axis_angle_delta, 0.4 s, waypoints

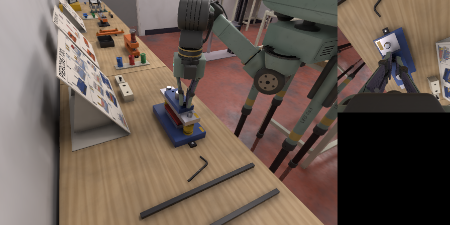R 619 2 140, 0 0 -100, 91 -40 0, 9. Base. Camera 870 406 477, -33 -69 -64, -91 41 3

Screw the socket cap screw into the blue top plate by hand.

position: 0.0 0.0 0.0; gripper: 1.5
base: 0.0 0.0 0.0
